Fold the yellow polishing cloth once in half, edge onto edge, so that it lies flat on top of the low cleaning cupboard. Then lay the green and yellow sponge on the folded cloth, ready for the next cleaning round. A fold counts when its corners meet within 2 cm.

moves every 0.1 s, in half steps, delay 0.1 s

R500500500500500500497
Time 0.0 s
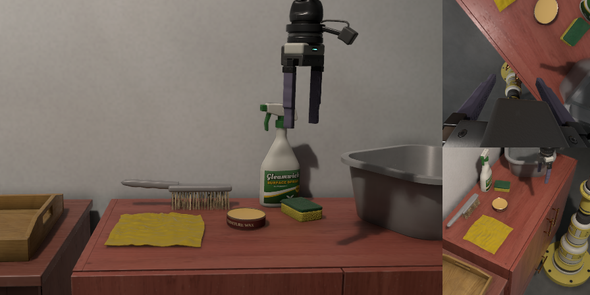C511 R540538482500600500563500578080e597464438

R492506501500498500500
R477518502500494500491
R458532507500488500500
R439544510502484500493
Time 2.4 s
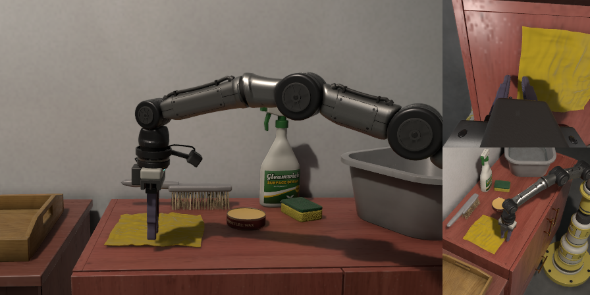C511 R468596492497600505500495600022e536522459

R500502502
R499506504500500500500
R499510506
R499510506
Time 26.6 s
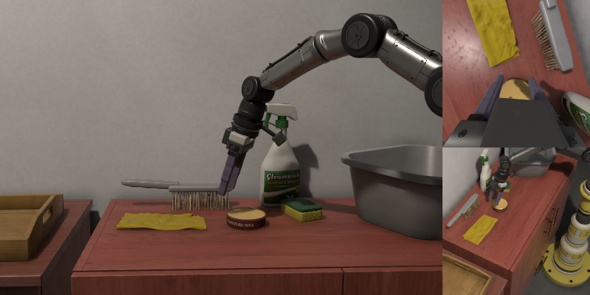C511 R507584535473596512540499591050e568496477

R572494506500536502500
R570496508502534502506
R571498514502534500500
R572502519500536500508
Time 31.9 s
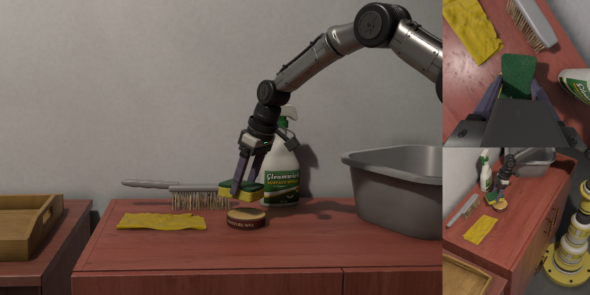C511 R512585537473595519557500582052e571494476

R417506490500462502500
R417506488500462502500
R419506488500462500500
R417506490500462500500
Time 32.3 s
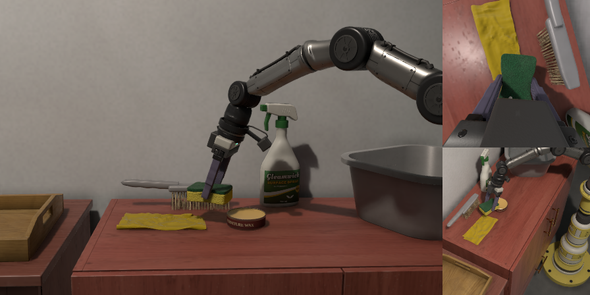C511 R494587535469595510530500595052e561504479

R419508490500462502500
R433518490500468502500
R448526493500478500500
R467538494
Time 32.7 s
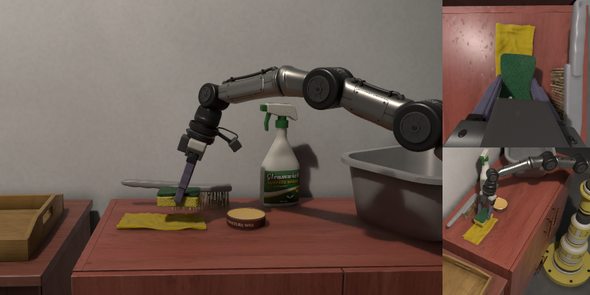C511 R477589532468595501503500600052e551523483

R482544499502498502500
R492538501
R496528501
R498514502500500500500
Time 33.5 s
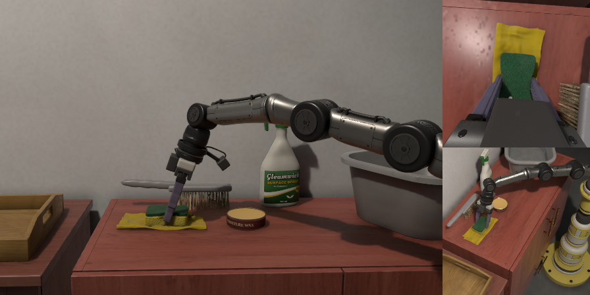C511 R472599531467595500498500600052e547535483

R500500500
hold
R500498500
R502484498
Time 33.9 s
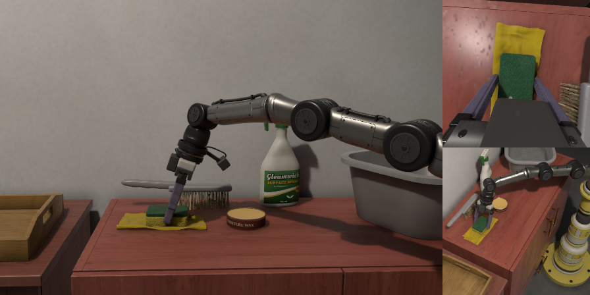C511 R472599531467594500498500600070e547535483

R505464497
R507446493
R514434488500500500505
R528426479
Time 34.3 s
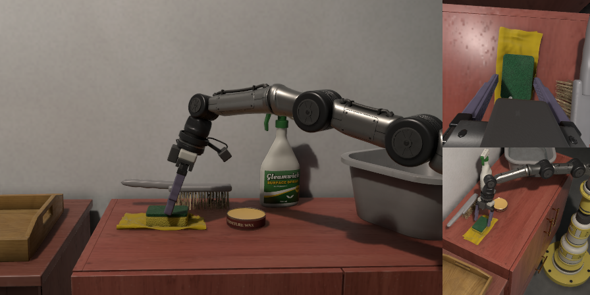C511 R473592531467594500498500600070e548529483

R542428469500500500503
R547434465
R542440469
R532454477
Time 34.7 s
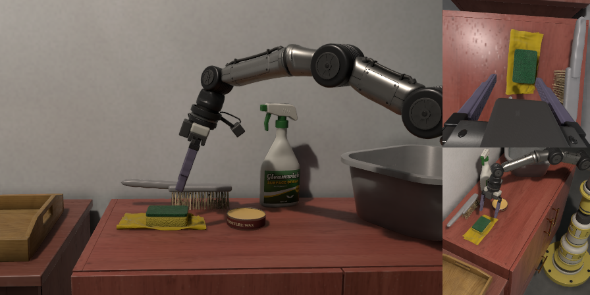C511 R481577525467594500498499600078e555507477

R521472483
R512486492
hold
hold
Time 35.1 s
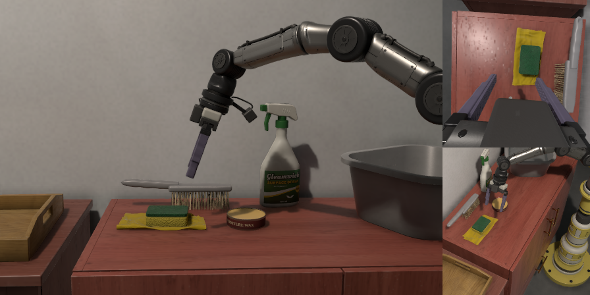C511 R486570521467594500498499600078e560499473

hold
hold
hold
hold
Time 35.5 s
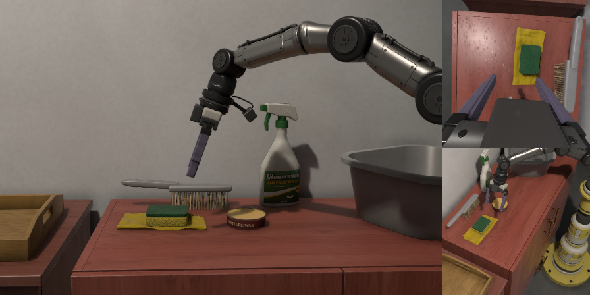C511 R486570521467594500498500600078e560499473

hold
hold
hold
hold
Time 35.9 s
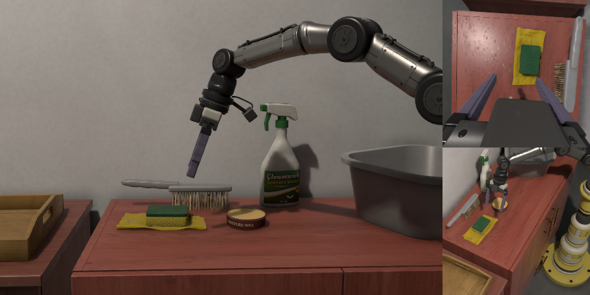C511 R486570521467594500498500600078e560499473

done
